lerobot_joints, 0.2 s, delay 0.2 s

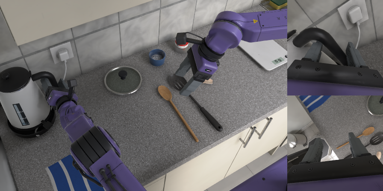R joints 139 35 61 108 113 65 -24, 474 -26 320, 18 40 -90, 91 -42 0, 66. L joints 102 11 11 58 -22 45 122, 825 292 153, 99 2 -10, -5 -76 -65, 60. Torso joints 842. Camera 31 367 992, 53 -31 -79, -50 -87 0
{"right_j1.pos": 138.9, "right_j2.pos": 34.7, "right_j3.pos": 60.9, "right_j4.pos": 108.2, "right_j5.pos": 112.7, "right_j6.pos": 65.4, "right_j7.pos": -23.7, "right_grip.pos": 70, "left_j1.pos": 102.3, "left_j2.pos": 11.2, "left_j3.pos": 11.0, "left_j4.pos": 57.8, "left_j5.pos": -21.6, "left_j6.pos": 44.8, "left_j7.pos": 121.6, "left_grip.pos": 64, "t1.pos": 841.7}

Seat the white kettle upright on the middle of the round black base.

{"right_j1.pos": 139.2, "right_j2.pos": 35.0, "right_j3.pos": 60.9, "right_j4.pos": 108.8, "right_j5.pos": 112.6, "right_j6.pos": 65.3, "right_j7.pos": -23.4, "right_grip.pos": 70, "left_j1.pos": 101.4, "left_j2.pos": 10.5, "left_j3.pos": 9.9, "left_j4.pos": 57.5, "left_j5.pos": -21.3, "left_j6.pos": 46.6, "left_j7.pos": 119.0, "left_grip.pos": 57, "t1.pos": 842.1}
